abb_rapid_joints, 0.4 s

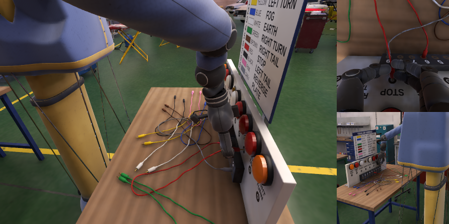R joints 92 56 -117 113 -57 -22 55, 726 -357 126, 28 -1 -96, 4 100 0, 2, tips 0 -15 160, 15 5 160, -15 13 161. Torso joints 897. Base. Camera 624 -799 538, -16 83 -53, 99 16 -6
MoveAbsJ [92.3,55.8,-116.8,112.8,-56.9,-22.2,54.8], vmax, fine, tool0;
g_MoveTo 1.6;
Set_thumb [0.0,-15.4,160.1];
Set_index [15.2,4.8,160.1];
Set_middle [-15.2,12.5,160.7];
Set_torso [896.5];
Set_base [0.0,0.0,0.0];

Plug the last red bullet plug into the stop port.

MoveAbsJ [92.2,55.5,-116.6,112.1,-56.8,-21.9,54.5], vmax, fine, tool0;
g_MoveTo 0.0;
Set_thumb [0.0,-8.9,156.1];
Set_index [15.2,1.8,158.6];
Set_middle [-15.2,7.7,158.6];
Set_base [-0.1,0.0,0.0];
